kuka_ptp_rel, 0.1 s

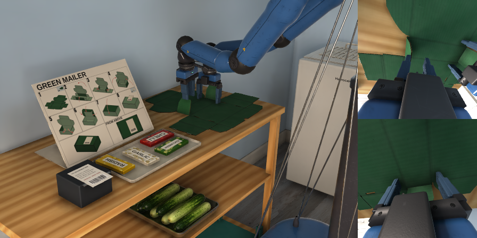R joints -14 37 42 0 -79 -78, 610 -79 15, 0 0 -100, 100 5 0, 92. L joints -11 30 66 6 -94 14, 597 87 81, 1 -11 -99, 5 -99 11, 34. Torso joints 738. Base. Camera -525 1486 731, 59 -70 -39, -77 -64 0

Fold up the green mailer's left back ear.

R: PTP_REL {A1 -0.03, A2 -0.58, A3 1.25, A4 -0.02, A5 -0.58, A6 0.03}
R: GRIP(94.0)
L: PTP_REL {A1 -1.00, A2 0.24, A3 -1.43, A4 -0.05, A5 1.39, A6 0.84}
L: GRIP(35.7)
